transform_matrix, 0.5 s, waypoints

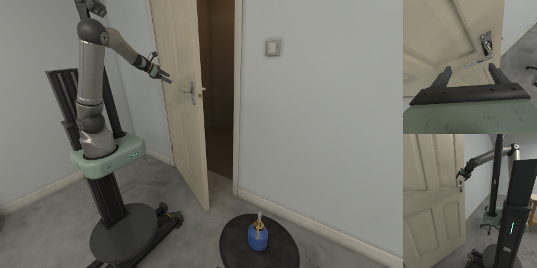R 34 511 1107, 33 75 -57, 78 -56 -28, 89. Base. Camera 971 -283 1269, -60 68 -42, 77 63 -6
matrix: 0.527 0.782 0.331 0.034 0.358 -0.558 0.748 0.511 0.770 -0.276 -0.575 1.107; gripper: 0.089
base: 0.000 0.000 0.000

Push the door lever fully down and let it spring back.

matrix: 0.527 0.783 0.331 0.034 0.358 -0.558 0.749 0.510 0.771 -0.276 -0.574 1.107
base: 0.000 0.009 0.001
